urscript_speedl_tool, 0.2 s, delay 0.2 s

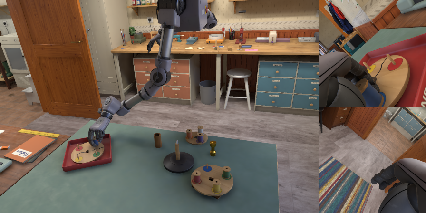R -74 488 1937, 0 100 0, -95 0 31, 96, tips 15 -12 123, 26 105 124, 5 106 125, -16 106 122, -40 102 103. L -405 736 1096, -13 96 -26, 50 29 82, 31, tips 15 -23 124, 22 -69 125, 5 -69 125, -12 -43 56, -28 -40 51. Base. Camera 763, -4 45 89, 100 9 0

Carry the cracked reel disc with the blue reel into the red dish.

speedl(in_tool([0.000, 0.000, 0.000, 0.00, 0.00, 0.00]), a=5) # right
rq_move(0) # right
set_thumb([0.000, 0.000, 0.000]) # right
set_index([0.000, 0.000, 0.000]) # right
set_middle([0.000, 0.000, 0.000]) # right
set_ring([0.000, 0.000, 0.000]) # right
set_little([0.000, 0.000, 0.000]) # right
speedl(in_tool([0.000, 0.000, 0.000, 0.00, 0.00, 0.00]), a=5) # left
rq_move(169) # left
set_thumb([0.000, 0.021, 0.000]) # left
set_index([0.000, -0.011, 0.000]) # left
set_middle([0.000, -0.010, 0.000]) # left
set_ring([0.000, 0.000, 0.000]) # left
set_little([0.000, 0.000, 0.000]) # left
set_base([0.000, 0.000, 0.00])
